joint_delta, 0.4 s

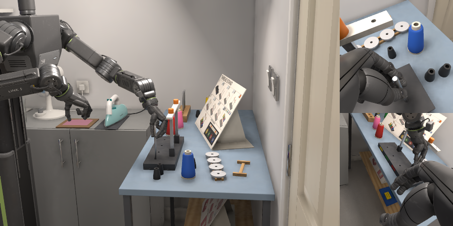R joints -29 59 21 128 90 -67 -14, 331 -273 1094, -22 26 -94, 77 64 0, 40, tips 12 13 105, 20 65 106, 5 66 105, -8 34 55, -18 33 50. L joints 52 -1 -65 55 40 -54 62, 582 -119 981, -22 -43 -87, -97 2 24, 2, tips 12 -32 105, 20 -45 105, 5 -48 106, -9 -36 48, -18 -34 44. Torso joints 913. Base. Camera 846 -1547 1449, -14 96 -25, 99 13 -3

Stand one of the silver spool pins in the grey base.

R500500501501500500501501t500500500i500500500m500500500r500500499l500500500 L517494475491508489514498t501492498i499502499m500508496r500500500l500500500 B500500500
